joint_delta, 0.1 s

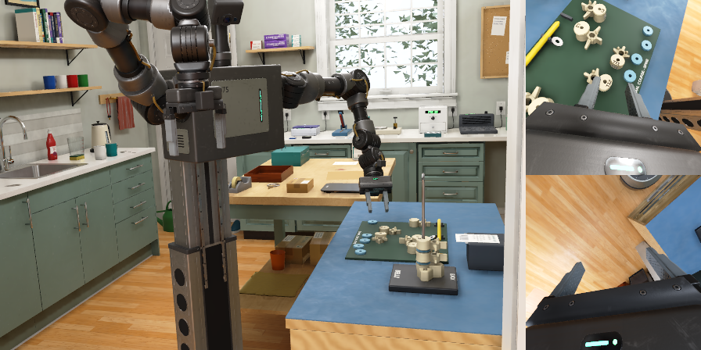R joints -32 139 34 104 -70 36 138, 480 -412 430, 0 0 -100, 0 100 0, 110. L joints 58 97 -124 116 8 11 -133, 284 461 91, 50 -50 -71, -71 -70 -1, 45. Torso joints 915. Base. Camera 1450 -1096 577, -74 65 -18, 67 74 -5

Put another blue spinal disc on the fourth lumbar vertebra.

R499501500499500500500500 L465514489396494665423500 B500500500
